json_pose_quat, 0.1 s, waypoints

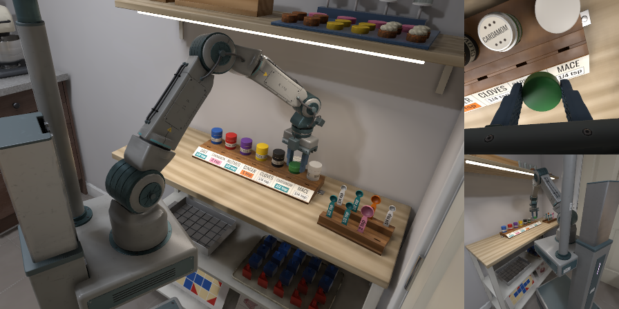R 609 -10 946, 1 -1 -100, 15 -99 1, 45. Base. Camera -134 -684 1544, 50 71 -50, 84 -55 6
{"arm": {"position": [0.609, -0.010, 0.946], "rotation": [0.005, 0.997, 0.077, 0.003], "gripper": 0.045}, "base": [0.000, 0.000, 0.000]}

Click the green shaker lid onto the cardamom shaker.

{"arm": {"position": [0.658, 0.035, 0.960], "rotation": [0.004, 0.996, 0.088, 0.003], "gripper": 0.035}, "base": [0.001, 0.000, 0.001]}
